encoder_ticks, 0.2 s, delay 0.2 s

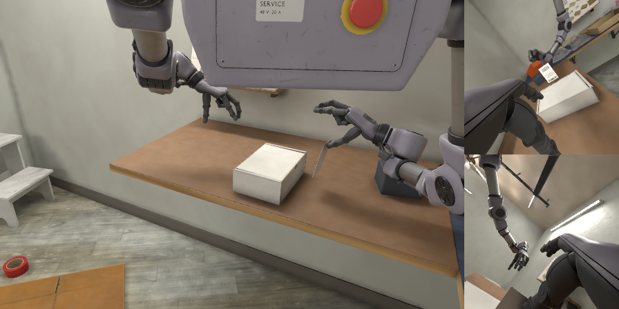R joints -7 17 81 -53 69 68, 427 -169 1033, 43 79 -44, 21 38 90, 96, tips 16 -8 123, 26 106 124, 5 107 126, -11 40 66, -27 38 59. L joints 49 10 30 -127 100 67, 574 146 1005, -6 -24 -97, 24 94 -24, 96, tips 15 12 123, 26 -102 126, 5 -107 125, -11 -40 66, -27 -38 60. Torso joints 587. Base. Camera -459 72 1350, 91 3 -42, 4 -100 2
1968,2245,2967,1442,2831,2822,96,16,-8,123,26,106,124,5,107,126,-11,40,66,-27,38,59,2607,2157,2388,604,3190,2810,96,15,12,123,26,-102,126,5,-107,125,-11,-40,66,-27,-38,60,587,0,0,2048

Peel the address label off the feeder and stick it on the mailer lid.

1968,2245,2967,1442,2831,2822,96,15,-8,123,26,106,125,5,106,125,-11,40,66,-27,38,59,2607,2157,2388,604,3190,2810,96,15,12,123,26,-105,124,5,-107,125,-11,-40,66,-27,-38,59,587,0,0,2048
